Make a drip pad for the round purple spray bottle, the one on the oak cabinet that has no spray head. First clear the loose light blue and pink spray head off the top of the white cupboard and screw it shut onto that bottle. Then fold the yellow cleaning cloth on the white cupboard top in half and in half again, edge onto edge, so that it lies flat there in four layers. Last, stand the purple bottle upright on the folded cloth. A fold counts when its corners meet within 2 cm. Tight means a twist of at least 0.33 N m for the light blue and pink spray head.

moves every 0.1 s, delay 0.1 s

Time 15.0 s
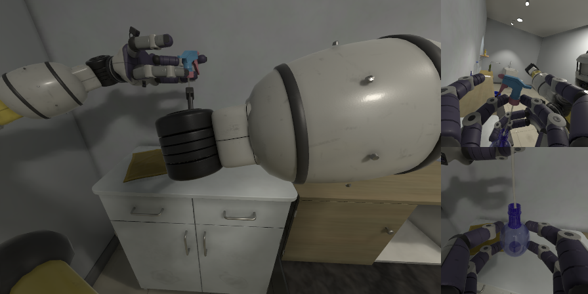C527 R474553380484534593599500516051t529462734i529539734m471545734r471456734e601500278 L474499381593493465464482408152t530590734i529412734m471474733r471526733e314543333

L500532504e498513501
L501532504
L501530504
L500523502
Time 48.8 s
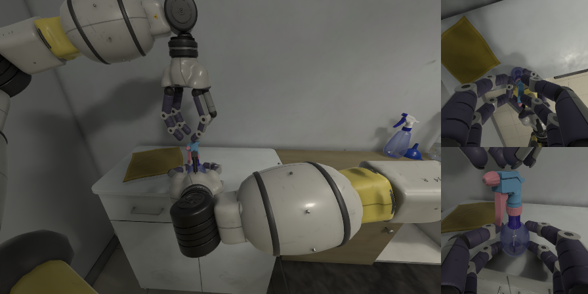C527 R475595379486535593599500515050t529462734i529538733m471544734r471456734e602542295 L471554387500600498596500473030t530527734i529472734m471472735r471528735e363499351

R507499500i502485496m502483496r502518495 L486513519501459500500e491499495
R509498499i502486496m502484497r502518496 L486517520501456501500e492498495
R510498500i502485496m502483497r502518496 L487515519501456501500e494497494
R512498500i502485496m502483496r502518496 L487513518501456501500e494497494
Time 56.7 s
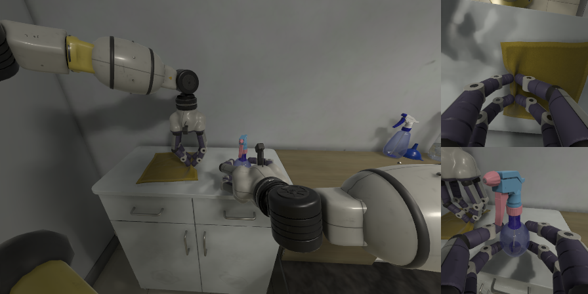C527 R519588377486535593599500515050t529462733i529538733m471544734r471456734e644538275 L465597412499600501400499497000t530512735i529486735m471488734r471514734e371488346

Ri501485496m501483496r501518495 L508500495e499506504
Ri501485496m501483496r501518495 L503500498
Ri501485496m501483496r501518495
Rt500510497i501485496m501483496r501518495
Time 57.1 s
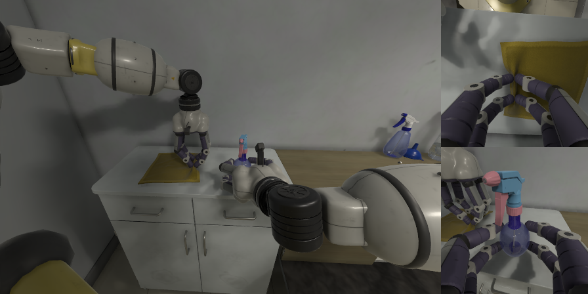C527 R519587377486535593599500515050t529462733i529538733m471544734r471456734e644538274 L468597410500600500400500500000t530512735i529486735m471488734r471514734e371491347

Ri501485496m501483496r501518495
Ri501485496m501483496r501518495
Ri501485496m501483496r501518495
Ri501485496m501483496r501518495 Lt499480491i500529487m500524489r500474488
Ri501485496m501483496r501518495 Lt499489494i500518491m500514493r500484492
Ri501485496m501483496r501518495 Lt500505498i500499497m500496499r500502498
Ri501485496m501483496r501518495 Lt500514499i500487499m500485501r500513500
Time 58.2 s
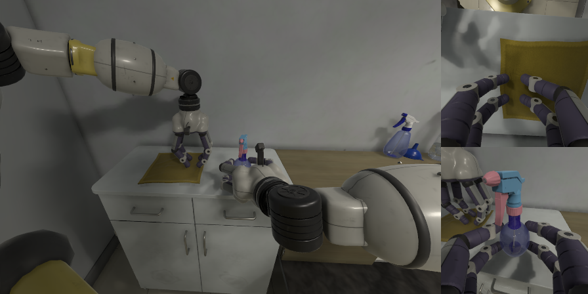C527 R519588377486535593599500515050t530462733i529538733m471544734r471456734e644538274 L468597410500600500400500500029t530528735i529473735m471473735r471528734e370491348

Ri501485496m501483496r501518495 Lt500499500
Ri501485496m501483496r501518495
Ri501485496m501483496r501518495
Ri501485496m501483496r501518495
Ri501485496m501483496r501518495 L500498500
Ri501485496m501483496r501518495 L500492500
Ri501485496m501483496r501518495 L500485500
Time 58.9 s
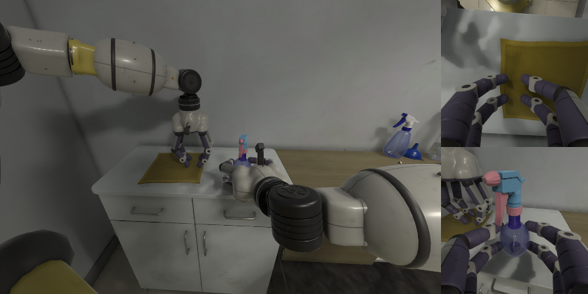C527 R519588377486535593599500515050t530462733i529538733m471544734r471456734e644538274 L468596410500600500400500500030t530527735i529472735m471472735r471528735e370491347

Ri501485496m501483496r501518495 L498477501
Ri501485496m501483496r501518495 L491474503e494496494
Ri501485496m501483496r501518495 L477480509e484502494
Ri501485496m501483496r501518495 L462490515e475508495
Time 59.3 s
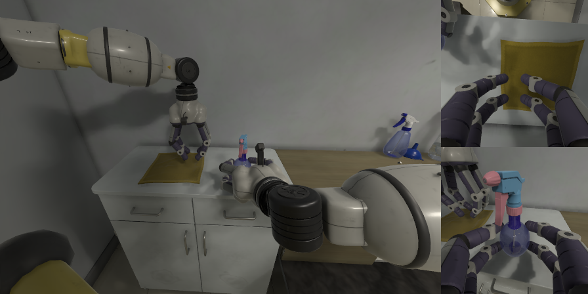C527 R519588377486535593599500515050t530462733i529538733m471544734r471456734e644538275 L465586411500600500400500501030t530527735i529472735m471472735r471528735e369489345

Ri501485496m501483496r501518495 L452499519e470513495
Ri501485496m501483496r501518495 L450502520500500500500e469515494
Ri501485496m501483496r501518495 L449503520e471516494
Ri501485496m501483496r501518495 L448504521e474515495
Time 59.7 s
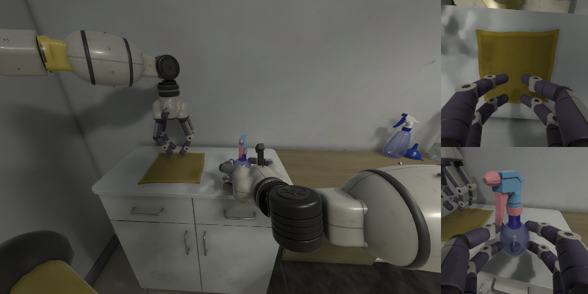C527 R519588377486535593599500515050t530462733i529538733m471544734r471456734e644538274 L445585419501600500400501501030t530527735i529472735m471472735r471528735e356494343

Ri501485496m501483496r501518496 L450505520e477514495
Ri501485496m501483496r501518496 L455509517e480514496
Ri501485496m501483496r501518495 L469517512e486513499
Ri501485496m501483496r501518495 L481523507
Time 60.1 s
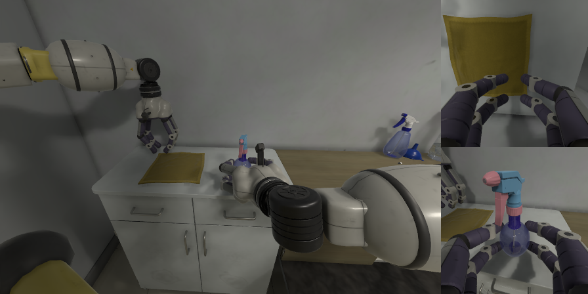C527 R519588377486535593599500515050t530462733i529538733m471544734r471456734e645538274 L425589427502600499400502501030t530528735i529472735m471472735r471528735e345502341

Ri501485496m501483496r501518495 L491521504
Ri501485496m501483496r501518495 L497516501
Ri501485496m501483496r501518495 L500508500
Ri501485496m501483496r501518495
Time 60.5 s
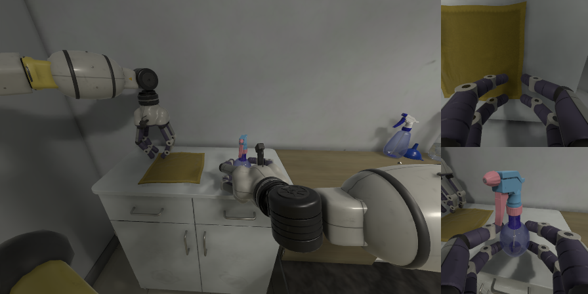C527 R519588377486535593599500515050t530462733i529538733m471544734r471456734e644538274 L422597428501600500400501501030t530527735i529472735m471472735r471528735e342505341

Ri501485496m501483496r501518496 L500500500
Ri501485496m501483496r501518496
Ri501485496m501483496r501518495
Ri501485496m501483496r501518495 L501502500
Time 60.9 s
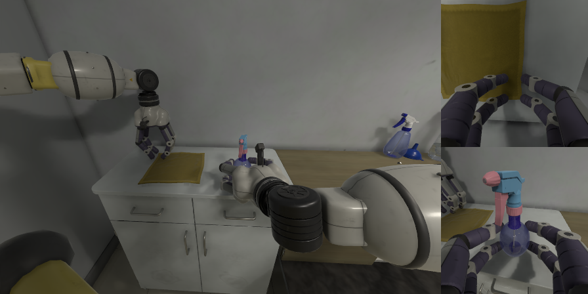C527 R519588377486535593599500515050t530462733i529538733m471544734r471456734e644538274 L422597428500600500400500500030t530527735i529472735m471472735r471528735e342505341

Ri501485496m501483496r501518495 L501504500
Ri501485496m501483496r501518495 L500505500
Ri501485496m501483496r501518495 L500505500500499500500
Ri501485496m501483496r501518496 L500504500
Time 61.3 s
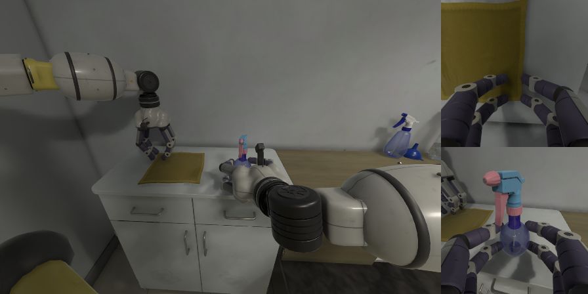C527 R519588377486535593599500515050t530462733i529538733m471544734r471456734e644538274 L422599428500600500400500500030t530527735i529472735m471472735r471528735e342506341

Ri501485496m501483496r501518496 L500504500
Ri501485496m502483496r501518495 L500504500
Ri502485496m502483496r502518495 L500505500
Ri502485496m502483496r502518495 L500500500
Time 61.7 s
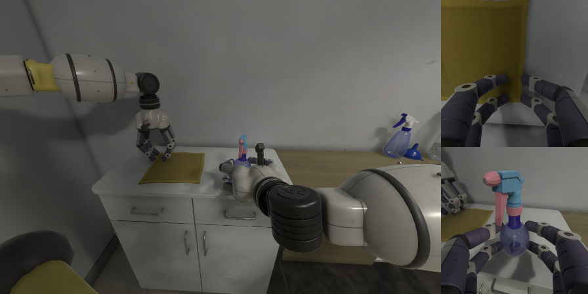C527 R519588377486535593599500515050t530462733i529538733m471544734r471456734e644538275 L422600428500600500400500500030t530527735i529472734m471472734r471528735e342506342

Ri502485496m502483496r502518495
Ri502485496m502483496r502518496
Ri502485496m502483496r502518496
Ri502485496m502483496r502518495
Ri502485496m502483496r502518495
Ri502485496m502483496r502518495 Lt500495500i500504500m500505500r500495500
Ri502485496m502483496r502518496 L500501500i500505500r500494500
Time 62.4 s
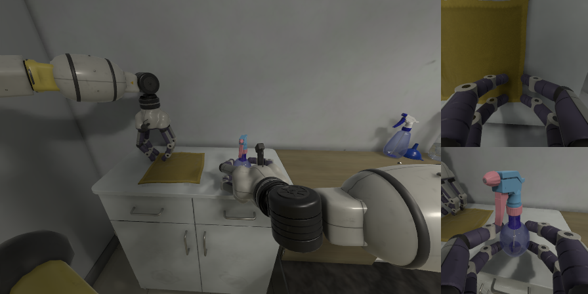C527 R519588377486535593599500515050t530462733i529538733m471544734r471456734e644538274 L422600428500600500400500500030t530527735i529472734m471472735r471528735e342506342

Ri502485496m502483496r502518496 L500502500t500494500m500505500r500494500
Ri502485496m502483496r502518495 Lt500495500i500505500m500505500r500494500
Ri502485496m502483496r502518495 L499502500t500495500i500505500m500505500r500494500
Ri502485496m502483496r502518495 Lt500495500m500505500r500494500
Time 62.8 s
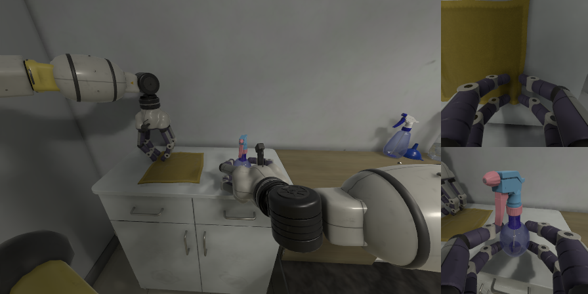C527 R519588377486535593599500515050t530462733i529538733m471544734r471456734e644538275 L422600428500600500400500500018t530520735i529477734m471478734r471521735e342506342

Ri502485496m502483496r502518495 Lt500495500i500505500m500505500r500494500
Ri502485496m502483496r502518496 Lt500494499i500504500m500505500r500494499
Ri502485496m502483496r502518496 Lt500494499i500505500m500505500r500494499
Ri502485496m502483496r502518495 L500503500t500494500i500506500m500505500r500494500
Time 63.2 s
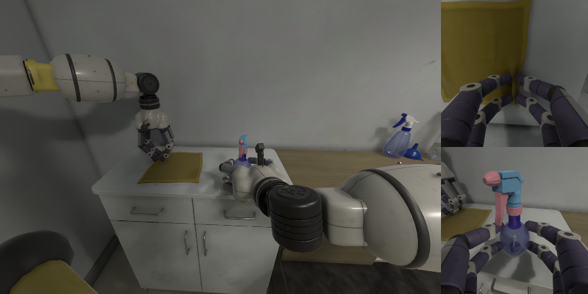C527 R519588377486535593599500515050t530462733i529538733m471544734r471456734e644538275 L422600428501600500400501500008t530515735i529481735m471484734r471514735e342506342

Ri502485496m502483496r502518495 Lt500499500i500501500m500505500r500494500
Ri502485496m502483496r502518495 L499503500m500506500r500493499
Ri502485496m502483496r502518495 L499503500t500493497i500507497m500506497r500492496
Ri502485496m502483496r502518495 Lt500485494i500518493m500516492r500482491
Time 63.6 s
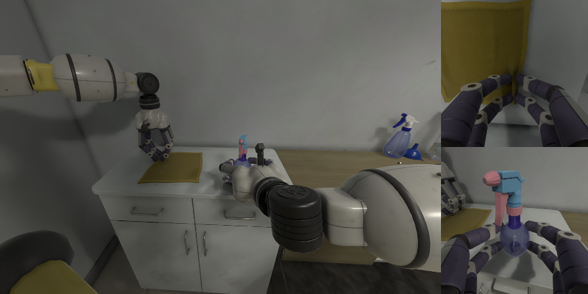C527 R519588377486535593599500515050t530462733i529538733m471544734r471456734e644538275 L422600428501600500400501500008t530515736i529481735m471485736r471513737e342506342

Ri502485496m502483496r502518495 Lt500480491i500527488m500526487r500473486
Ri502485496m502483496r502518495 L499502500t500480490i500530486m500529486r500470485
Ri502485496m502483496r502518495
Ri502485496m502483496r502518495
Ri502485496m502483496r502518495 L500502500
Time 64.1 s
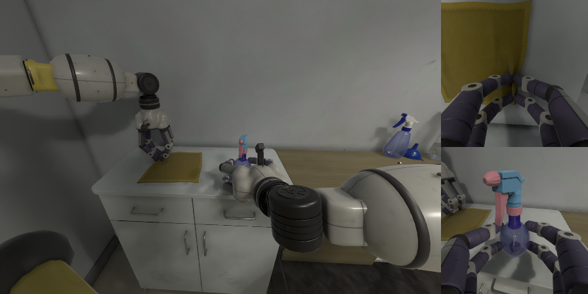C527 R519588377486535593599500515050t530462733i529538733m471544734r471456734e644538274 L422600428500600500400500500000t530509734i529484734m471485735r471512735e342506342

Ri502485496m502483496r502518495
Ri502485496m502483496r502518495
Ri502485496m502483496r502518495 L500501500t500482492
Ri502485496m502483496r502518495 L502496500
Ri502485496m502483496r502518495 L504488500
Ri502485496m502483496r502518495 L510478501
Ri502485496m502483496r502518495 L516472501
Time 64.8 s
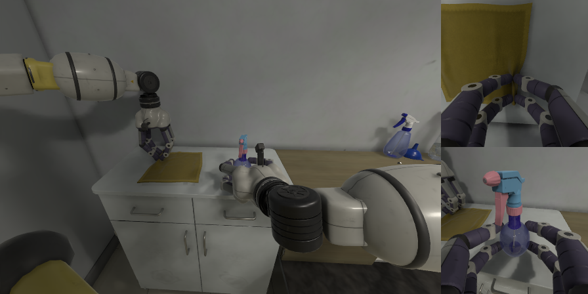C527 R519588377486535593599500515050t530462733i529538733m471544734r471456734e644538274 L423598428500600500400500500000t530509734i529484734m471485735r471512735e343505341

Ri502485496m502483496r502518495 L523473501500499501500
Ri502485496m502483496r502518495 L527477502e524486506
Ri502485496m502483496r502518495 L533483502
Ri502485496m502483496r502518495 L536489502500499500500
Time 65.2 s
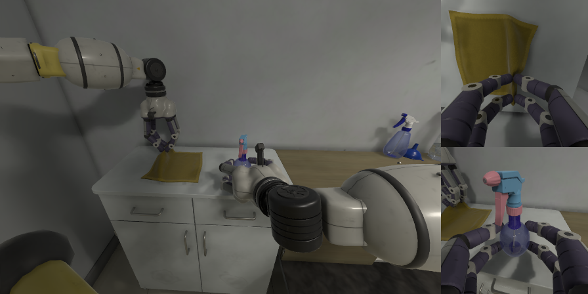C527 R519588377486535593599500515050t530462733i529538733m471544734r471456734e644538275 L432586429500600500400500499000t530509734i529484734m471485735r471512735e351498343

Ri502485496m502483496r502518495 L538495502
Ri502485496m502483496r502518495 L537501503500499500500
Ri502485496m502483496r502518495 L536510503500499499500e525498512
Ri502485496m502483496r502518495 L534517502500499499500e521503512
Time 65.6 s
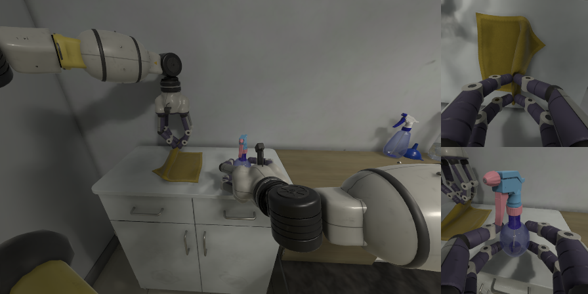C527 R519588377486535593599500515050t530462733i529538733m471544734r471456734e644538275 L448583430499600500400499497000t530509734i529484734m471485735r471512735e366493347

Rt499510498i502485496m502483496r502518495 L527523501501499499500e516505511
Ri502485496m502483496r502518495 L520527501501499499500
Ri502485496m502483496r502518496 L512525501
Rt500510497i502485496m502483496r502518495 L506519500
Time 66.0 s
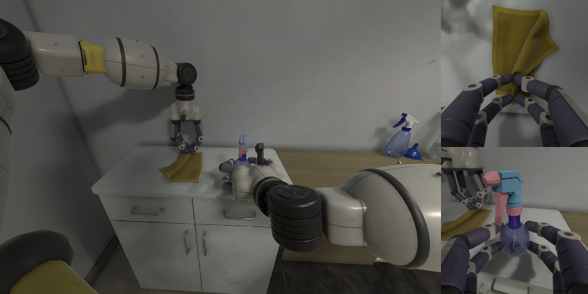C527 R519588377486535593599500515050t529462734i529538733m471544734r471456734e644538275 L460593430498600500400498496000t530509734i529484734m471485735r471512735e375494352

Ri502485496m502483496r502518495 L503510500
Ri502485496m502483496r502518495
Ri502485496m502483496r502518495
Ri502485496m502483496r502518495
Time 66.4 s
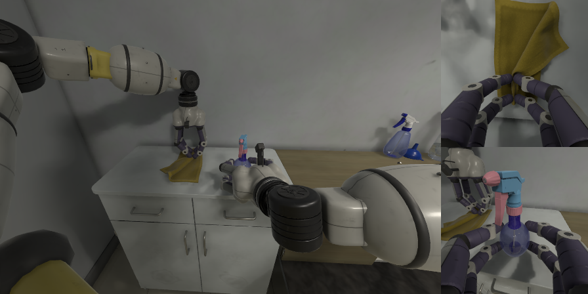C527 R519588377486535593599500515050t529462734i529538733m471544734r471456734e644538274 L462598430499600500400499495000t530509734i529484734m471485735r471512735e376495353

Ri502485496m502483496r502518495 Lr500471486
Ri502485496m502483496r502518495 Lt500490494i500520490m500520490r500480489
Ri502485496m502483496r502518495 Lt500505499i500504497m500503497r500499496
Ri502485496m502483496r502518495 Lt500516501i500491500m500489500r500514499
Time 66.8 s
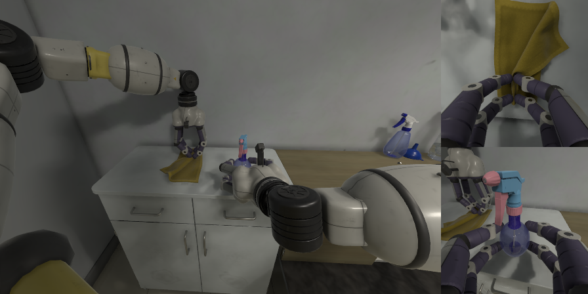C527 R519588377486535593599500515050t529462734i529538733m471544734r471456734e644538274 L462598430499600500400499496001t530510734i529484734m471485734r471512735e376495353

Ri502485496m502483496r502518495 Lt500518501i500487501m500486501r500516500
Ri502485496m502483496r502518495 Lt500514501i500487501m500485501r500515501
Ri502485496m502483496r502518495 Lt500505500i500494500m500494500r500506500
Ri502485496m502483496r502518495 Lt499500500i500499500m500499500r500501500
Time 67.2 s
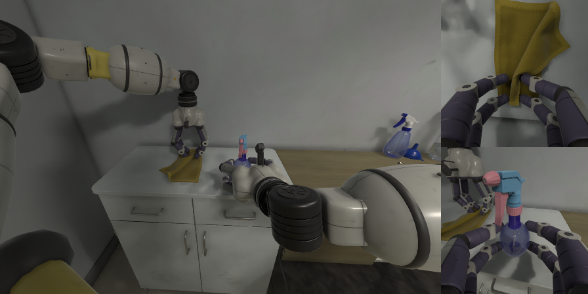C527 R519588377486535593599500515050t529462734i529538733m471544734r471456734e644538274 L462598430500600500400500496031t530529734i529472734m471471734r471528734e376495353

Ri502485496m502483496r502518495
Ri502485496m502483496r502518495 Lt500496499i500505499m500505499r500495499
Ri501485496m501483496r501518495 Lt501493498i500511497m500510497r500490497
Ri501485496m501483496r501518495 Lt501493498i500511497m500511497r500490497
Ri501485496m501483496r501518495 Lt500496499i500505499m500505499r500495499
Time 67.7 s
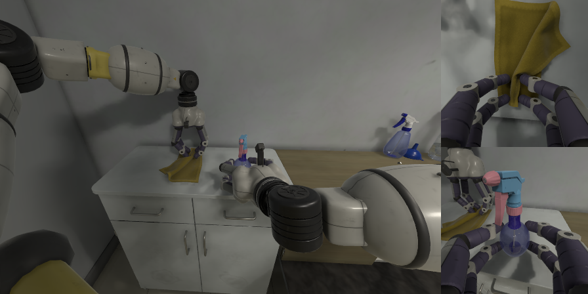C527 R519588377486535593599500515050t529462734i529538733m471544734r471456734e644538274 L462598430500600500400500496019t530523733i529479732m471478733r471522732e376495353

Ri501485496m501483496r501518495 L500495500i500500501m500500501r500500501
Ri501485496m501483496r501518495 L500488500t500501501i500498502r500502502e495504501
Ri501485496m501483496r501518495 L499479499500504500500i500497501m500498501r500502501e490509503
Ri501485496m501483496r501518495 L495475496500509500500t500506502i500492502m500492502r500508502e490505500
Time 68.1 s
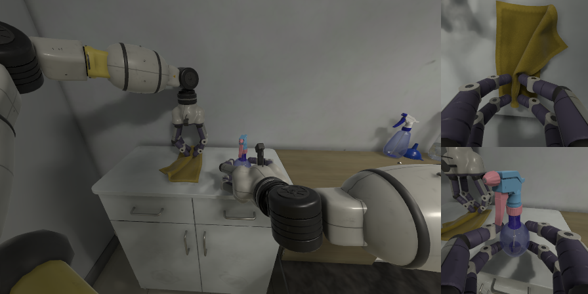C527 R519588377486535593599500515050t529462734i529538733m471544734r471456734e644538275 L462594430500600500400500496016t530522733i529480733m471480733r471521733e375496353

Ri501485496m501483496r501518495 L487478486499515500500e480502493
Ri501485496m501483496r501518495 L478485474499520500500e468503487
Ri501485496m501483496r501518495 L469494467500523500500e457507483
Ri501485496m501483496r501518495 L465499462499524500500t500501500i500499500e453508479
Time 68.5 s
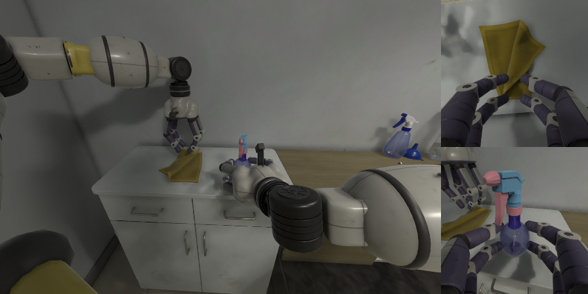C527 R519588377486535593599500515050t529462734i529538733m471544734r471456734e644538274 L455586423500600501402500521028t530527735i529473735m471473735r471527735e365497350

Ri501485496m501483496r501518495 L464501460499524500500e453511478
Ri501485496m501483496r501518495 L465502460498524500500
Ri501485496m501483496r501518495 L465505462498524501500
Ri501485496m501483496r501518495 L468508465497522501500
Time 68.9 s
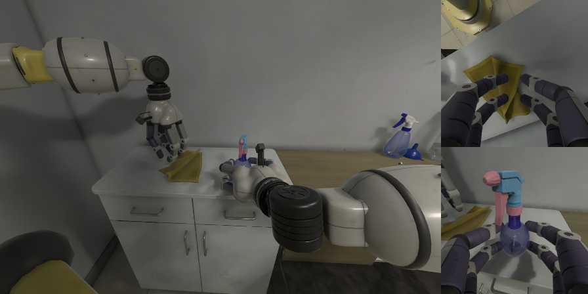C527 R519588377486535593599500515050t529462734i529538733m471544734r471456734e645538274 L440587406501600502417500556030t530528735i529472735m471473735r471528735e343503340

Ri501485496m501483496r501518495 L477515474497516501500e474523492
Ri501485496m501483496r501518495 L486522485497509501500e485520499
Ri501485496m501483496r501518495 L493523493497504501500
Ri501485496m501483496r501518495 L498518497
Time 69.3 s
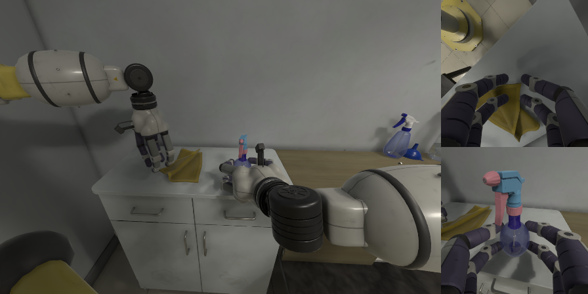C527 R519588377486535593599500515050t529462734i529538733m471544734r471456734e645538274 L431594396501600501430500572030t530528735i529472735m471473735r471528735e329514335

Ri501485496m501483496r501518495 L500509499
Ri501485496m501483496r501518495
Ri501485496m501483496r501518495
Ri501485496m501483496r501518495
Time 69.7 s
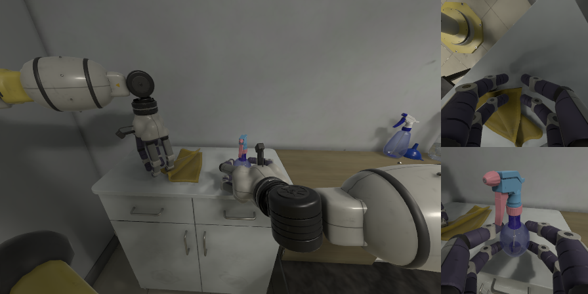C527 R519588377486535593599500515050t529462734i529538733m471544734r471456734e644538274 L431597396501600499431501572030t530528735i529472735m471473735r471528735e329515336

Ri501485496m501483496r501518495 L500500500
Ri501485496m501483496r501518495 L498501498
Ri501485496m501483496r501518495 L497501497501500501500
Ri501485496m501483496r501518495 L496502496
Ri501485496m501483496r501518495 L497502496
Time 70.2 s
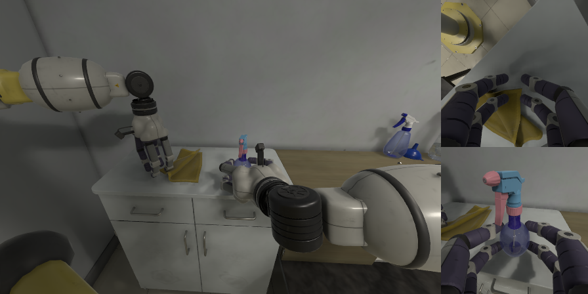C527 R519588377486535593599500515050t529462734i529538733m471544734r471456734e644538274 L430597395500600500431500572030t530528735i529472735m471473735r471528735e328515336

Ri501485496m501483496r501518495 L496502496
Ri501485496m501483496r501518495 L497503498
Ri501485496m501483496r501518495 L499504499
Ri501485496m501483496r501518495 L500504500
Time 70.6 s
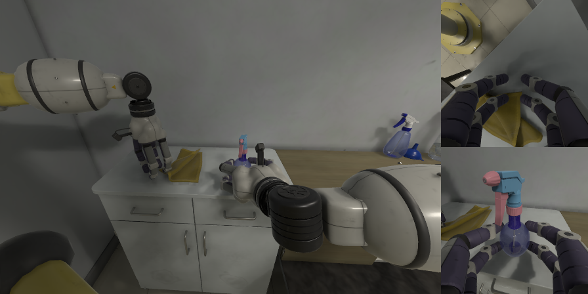C527 R519588377486535593599500515050t529462734i529538733m471544734r471456734e644538274 L429598394500600500430500572030t530528735i529472735m471473735r471528735e327517335

Ri501485496m501483496r501518495 L500504500
Ri501485496m501483496r501518495 L500505500
Ri501485496m501483496r501518495 L500505500
Ri501485496m501483496r501518495 L500500500
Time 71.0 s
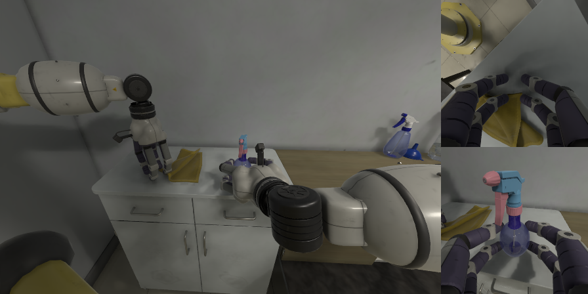C527 R519588377486535593599500515050t529462734i529538733m471544734r471456734e644538275 L429600394500600500431500572030t530528735i529472735m471473734r471528735e327517335

Ri501485496m501483496r501518495
Ri501485496m501483496r501518495
Ri501485496m501483496r501518495 Lm500499500
Ri501485496m501483496r501518495
Ri501485496m501483496r501518495
Lt500499500i500502500r500499500
Lt500495500i500505500m500504501r500495500
